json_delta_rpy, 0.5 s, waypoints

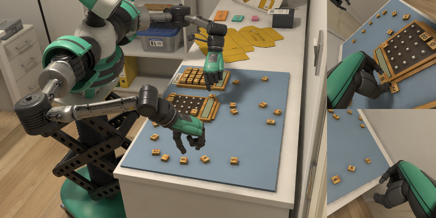R 550 -396 152, 1 0 -100, 83 55 1, 15, tips 14 26 125, 15 68 125, 7 44 74, -10 40 66, -21 39 59. L 498 83 77, 0 4 -100, -5 100 4, 10, tips 15 -30 124, 15 -65 125, 6 -44 64, -10 -41 57, -21 -41 52. Base. Camera 803 -1206 844, -31 78 -55, 95 31 -9

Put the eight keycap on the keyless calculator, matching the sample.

{"right": {"position": {"x": 0.1, "y": -0.1, "z": -0.2}, "thumb": {"thumb_x": 0.2, "thumb_y": 0.6, "thumb_z": 0.0}, "index": {"index_x": -0.3, "index_y": 0.6, "index_z": 0.3}, "middle": {"middle_x": 0.0, "middle_y": 0.0, "middle_z": 0.1}, "ring": {"ring_x": -0.1, "ring_y": -0.3, "ring_z": -0.7}, "little": {"little_x": 0.1, "little_y": 0.0, "little_z": 0.1}}, "left": {"position": {"x": -62.9, "y": -63.3, "z": -22.5}, "rotation": {"roll": 0.6, "pitch": 0.7, "yaw": -2.7}, "grip": 0.00, "thumb": {"thumb_x": 1.0, "thumb_y": -12.0, "thumb_z": -3.6}, "index": {"index_x": 1.8, "index_y": 12.7, "index_z": -3.8}, "middle": {"middle_x": 0.0, "middle_y": -0.8, "middle_z": -1.3}, "ring": {"ring_x": -0.5, "ring_y": -2.4, "ring_z": -1.3}, "little": {"little_x": 0.4, "little_y": 0.2, "little_z": 0.2}}}
